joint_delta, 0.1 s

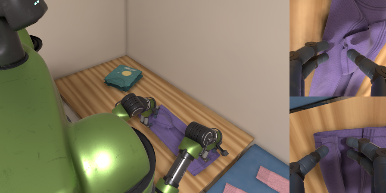R joints -11 11 111 -15 -70 -165, 617 -153 41, 25 -3 -97, -96 10 -25, 30, tips 0 -24 145, 12 23 147, -12 23 147. L joints -15 0 125 -22 -68 -160, 552 152 48, 34 5 -94, 93 13 35, 30, tips 0 24 146, 12 -23 146, -12 -22 147. Torso joints 505. Base. Camera -9 -394 819, 53 57 -63, 76 -65 5

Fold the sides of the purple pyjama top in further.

R500506524506459492501t500500500i500500500m500501500 L501521517514440480501t500500500i500500500m500499500 B500500500
